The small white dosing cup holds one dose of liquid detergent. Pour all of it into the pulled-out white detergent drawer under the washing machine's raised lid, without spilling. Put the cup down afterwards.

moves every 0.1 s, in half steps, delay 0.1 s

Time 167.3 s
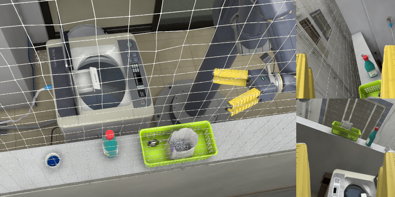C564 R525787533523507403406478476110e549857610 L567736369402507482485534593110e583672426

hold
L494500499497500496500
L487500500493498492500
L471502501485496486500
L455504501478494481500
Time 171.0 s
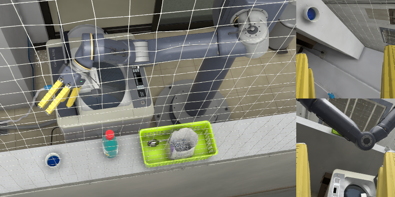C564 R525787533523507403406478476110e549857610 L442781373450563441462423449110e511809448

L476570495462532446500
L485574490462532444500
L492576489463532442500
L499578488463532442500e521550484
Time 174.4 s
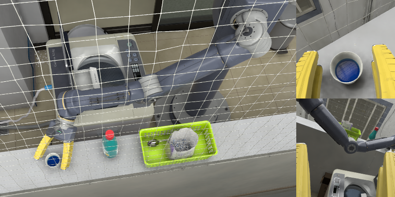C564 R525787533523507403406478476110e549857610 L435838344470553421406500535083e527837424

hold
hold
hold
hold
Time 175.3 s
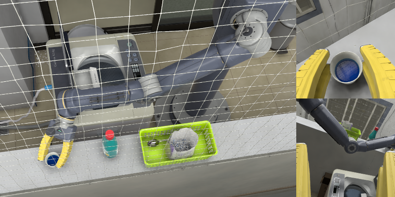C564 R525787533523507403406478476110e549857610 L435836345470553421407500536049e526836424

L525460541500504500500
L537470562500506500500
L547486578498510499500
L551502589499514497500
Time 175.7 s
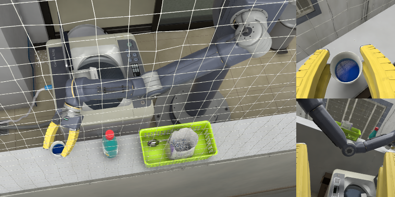C564 R525787533524507403406478476110e549857610 L442828357465553423409500541049e529843433

L553514594501520498500
L550522595500524500500
L548530594500530500500e565568549
L545532592500532500500e570564540
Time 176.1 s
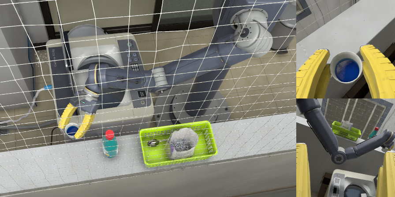C564 R525787533524507403406478475110e549857610 L452831374454553429416500554049e537853443

L540534588501534498500
L535534585501536498500
L532534582500538500500
L529536578500538500500
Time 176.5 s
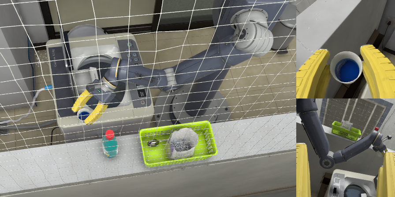C564 R525787533524507403406478476110e549857610 L461839395436553444434500576049e555868451

L526536579500538500500
L526538581501538498500
L526540581501538498500
L524542585500538500500
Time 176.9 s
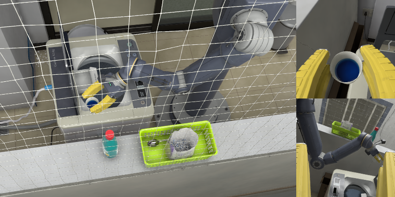C564 R525787533524507403406478476110e549857610 L467847412424553463457500590049e570876452

L522546588500538500500
L522550593502538501500
L519552595502536501500
L516554596500532500500
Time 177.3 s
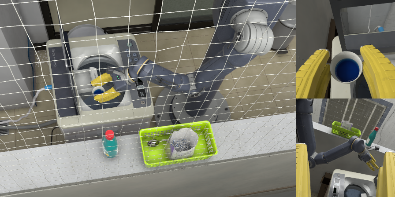C564 R525787533524507403406478476110e549857610 L471857431417553485482500598049e584882453

L511554596501526498500
L509556597501522498500
L505552591500518500500e543504545
L501548580500514500500e537504529
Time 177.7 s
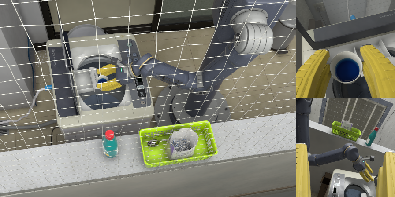C564 R525787533523507403406478476110e549857610 L473868451415553498498501600049e595884460

L498540568502508501500e527504504
L498534555502504501500e520504501
L499524539e511502501
L500514524500502500500e504502495
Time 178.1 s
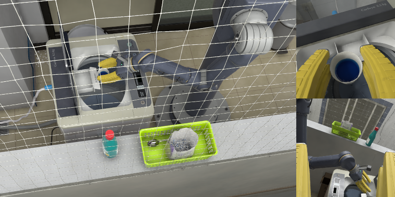C564 R525787533523507403406478476110e549857610 L473875463415553502502500600049e599884462

L499508511e501500494
hold
hold
hold
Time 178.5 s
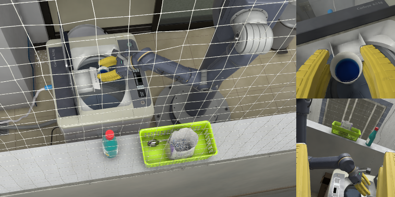C564 R525787533523507403406478476110e549857610 L473876465415553502503500600049e599885461

L493502497497498496500
L484504497495498491500
L473508496492496485500
L467514495490494480500
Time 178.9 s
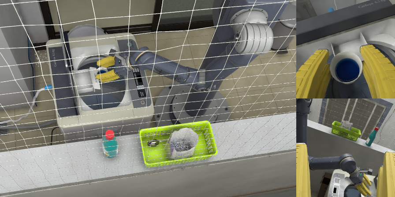C564 R525787533523507403406478476110e549857610 L470877464418558499501503600049e594884462

L461520494486496473500
L457524493484498468500
L460526492483500465500
L465526494482506465500
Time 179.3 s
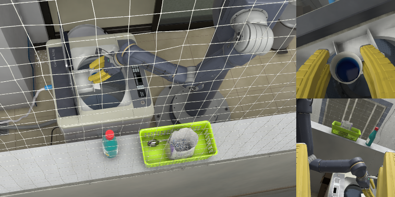C564 R525787533523507403406478476110e549857610 L462881463430571491501513599049e582880461

L473522496482512467500
L479518497483516470500
L486514498482520473500
L490510497483522476500
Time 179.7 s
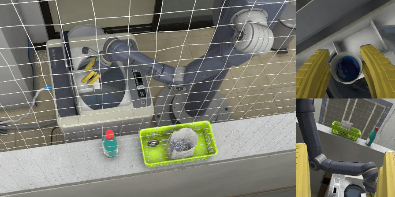C564 R525787533523507403406478476110e549857610 L457886462447584486514525596049e566874457

L494506499485524480500
L496502498488526483500
L497500501489526486500
L496500500489526486500
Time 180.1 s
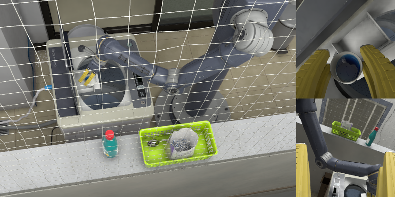C564 R525787533523507403406478476110e549857610 L455887461457589485537532587049e557869449

L496500500488524488500
L496500498489524490500
L496500500488526492500
L496500503491526491500
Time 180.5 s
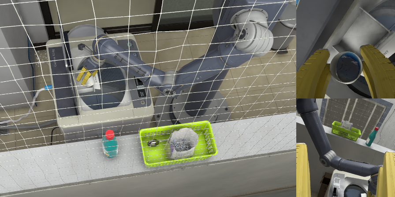C564 R525787533523507403406478476110e549857610 L454887461461591484555536576049e552866444

L497500501490526493500
L496498500489526495500
L495500502487526494500
L496500503487526494500
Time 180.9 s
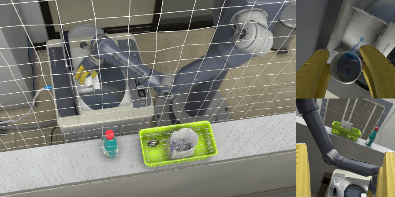C564 R525787533523507403406478476110e549857610 L454887462463591484568538563049e551865441

L497500501489526495500
L497498501488526497500
L496498503488526497500
L498500504487524496500
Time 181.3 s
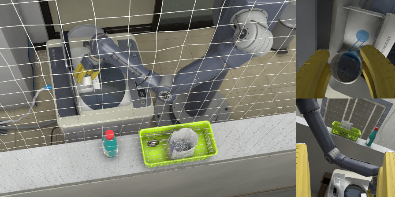C564 R525787533523507403406478476110e549857610 L453887462463591483581541542049e548863437

L497500501486524498500
L496500503485526499500
L496498503487526500500
L498498504485524499500
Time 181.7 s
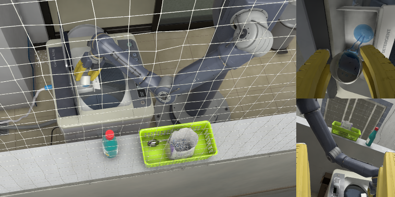C564 R525787533523507403406478476110e549857610 L452887463460590480587544522049e547862435

L499498502485524499500
L498498504484524501500
L500500504483522503500e497496483
L500500504481522502500
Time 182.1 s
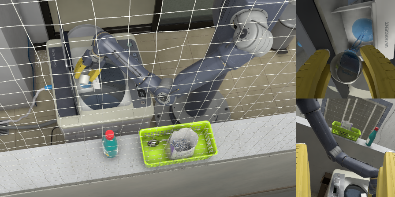C564 R525787533523507403406478476110e549857610 L452887464456587477589546502049e547861431

L500500504481522502500
L500500504480520504500
L500502504480520506500
L500502504479518508500
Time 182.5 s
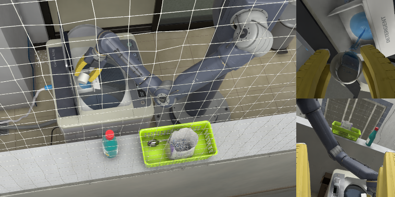C564 R525787533523507403406478476110e549857610 L452887464450582472587547484049e547861429

L501502503478518509500
L502500505476516508500
L503498504475516510500
L502496505472516513500
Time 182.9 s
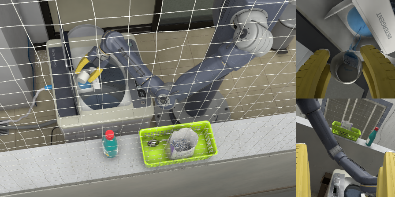C564 R525787533523507403406478476110e549857610 L452887465442574466581548465049e548861428

L502496505469516514500
L502494505468514516500
L504494506469514518500
L505496504469512518500
